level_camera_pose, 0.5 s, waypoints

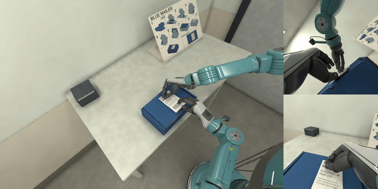R 62 580 387, -47 82 -33, -57 0 82, 0, tips 16 40 124, 21 50 125, 5 44 121. L 138 563 324, -63 49 60, 36 87 -33, 23, tips 15 -27 124, 21 -65 125, 4 -65 125. Base. Camera 675, -8 82 57, 100 10 0
R515645347453582467443500582000t500500500i500500500m500500500 L534641331437549560536587467023t500500500i500500500m500500500 B500500500

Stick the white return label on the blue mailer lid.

R516644346453582467443500582000t500505499i500497499m499504504 L533635324437549560536587467047t500512500i500487500m500487500 B500501500
